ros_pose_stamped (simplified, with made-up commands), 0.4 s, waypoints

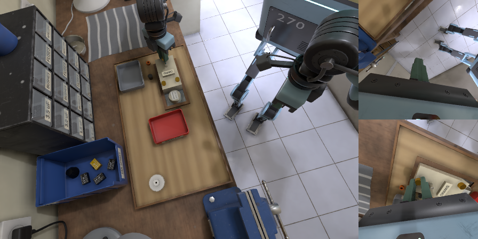R 413 -381 961, 0 0 -100, 6 100 0, 15. L 426 55 1085, 0 0 -100, -100 -4 0, 0. Base. Camera 720 6 1532, -22 -28 -93, -61 79 -9
right_pose: {position: {x: 0.4131, y: -0.3810, z: 0.9609}, orientation: {x: 0.032, y: 0.999, z: -0.002, w: 0.001}}
right_gripper: {position: 0.0145}
left_pose: {position: {x: 0.4255, y: 0.0547, z: 1.0853}, orientation: {x: -0.722, y: 0.692, z: 0.000, w: 0.003}}
left_gripper: {position: 0.0000}
base: {forward: 0.0000, left: 0.0000, turn_left: 0.000}

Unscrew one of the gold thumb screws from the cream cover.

right_pose: {position: {x: 0.4134, y: -0.3801, z: 0.9609}, orientation: {x: -0.414, y: 0.910, z: -0.005, w: 0.004}}
right_gripper: {position: 0.0108}
left_pose: {position: {x: 0.4258, y: 0.0548, z: 1.0855}, orientation: {x: -0.722, y: 0.692, z: 0.000, w: 0.003}}
left_gripper: {position: 0.0002}
base: {forward: -0.0001, left: -0.0001, turn_left: 0.000}
